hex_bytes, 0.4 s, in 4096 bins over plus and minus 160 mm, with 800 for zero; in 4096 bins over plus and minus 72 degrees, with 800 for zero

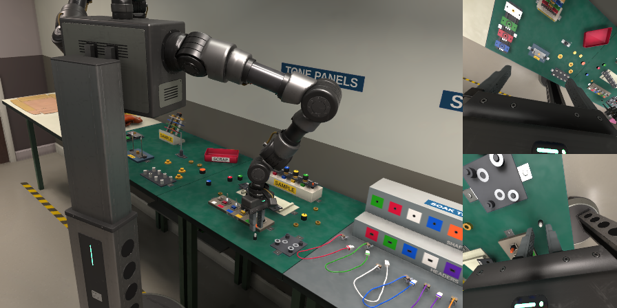R 107 722 1124, 0 100 0, -76 0 -64, 24. L -430 257 1892, 0 100 0, 88 0 -47, 110. Base. Camera 778, 1 38 93, 100 -3 0

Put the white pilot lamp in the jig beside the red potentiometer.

7FD81B91A800800800C79800800800800800800000800800800
